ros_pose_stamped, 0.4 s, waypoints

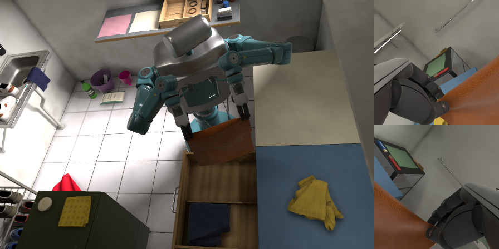R 574 -128 1171, 25 0 -97, 97 -1 25, 1, tips 14 41 123, 20 57 125, 4 56 124. L 575 98 1170, 24 0 -97, -97 1 -24, 1, tips 19 -41 123, 20 -57 125, 4 -56 125. Base. Camera 1244 -79 2121, -61 -4 -79, 25 94 -24
right_pose: {position: {x: 0.5740, y: -0.1284, z: 1.1709}, orientation: {x: 0.704, y: 0.699, z: 0.087, w: 0.088}}
right_gripper: {position: 0.0006}
right_thumb: {thumb_x: 0.0141, thumb_y: 0.0407, thumb_z: 0.1228}
right_index: {index_x: 0.0203, index_y: 0.0566, index_z: 0.1249}
right_middle: {middle_x: 0.0040, middle_y: 0.0560, middle_z: 0.1243}
left_pose: {position: {x: 0.5750, y: 0.0981, z: 1.1699}, orientation: {x: -0.697, y: 0.707, z: -0.087, w: 0.087}}
left_gripper: {position: 0.0006}
left_thumb: {thumb_x: 0.0187, thumb_y: -0.0412, thumb_z: 0.1226}
left_index: {index_x: 0.0203, index_y: -0.0571, index_z: 0.1248}
left_middle: {middle_x: 0.0041, middle_y: -0.0564, middle_z: 0.1245}
base: {forward: 0.0000, left: 0.0000, turn_left: 0.000}

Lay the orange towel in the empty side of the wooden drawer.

right_pose: {position: {x: 0.5735, y: -0.1291, z: 1.1714}, orientation: {x: 0.704, y: 0.699, z: 0.086, w: 0.088}}
right_gripper: {position: 0.0000}
right_thumb: {thumb_x: 0.0176, thumb_y: 0.0572, thumb_z: 0.1160}
right_index: {index_x: 0.0198, index_y: 0.0441, index_z: 0.1199}
right_middle: {middle_x: 0.0044, middle_y: 0.0516, middle_z: 0.1221}
left_pose: {position: {x: 0.5749, y: 0.0978, z: 1.1699}, orientation: {x: -0.696, y: 0.707, z: -0.088, w: 0.087}}
left_gripper: {position: 0.0000}
left_thumb: {thumb_x: 0.0173, thumb_y: -0.0547, thumb_z: 0.1171}
left_index: {index_x: 0.0203, index_y: -0.0459, index_z: 0.1204}
left_middle: {middle_x: 0.0045, middle_y: -0.0516, middle_z: 0.1225}
base: {forward: 0.0042, left: 0.0227, turn_left: -0.158}
